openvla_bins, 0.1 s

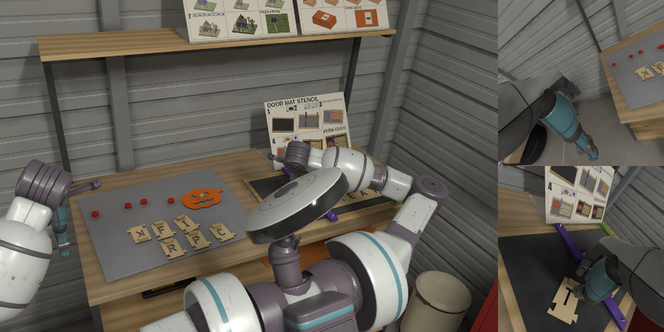R 189 98 1674, -6 85 53, 51 -43 75, 23, tips 21 37 153, 29 80 154, 6 80 154. L -470 170 1041, -6 85 52, 65 43 -62, 119, tips 21 14 152, 30 -130 154, 6 -130 154. Base. Camera 1021, 6 -85 -53

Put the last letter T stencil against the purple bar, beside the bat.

128 128 129 128 128 128 50 128 128 128 128 128 128 128 128 128 128 128 128 128 128 128 255 128 128 128 128 128 128 128 128 128 128 128 128
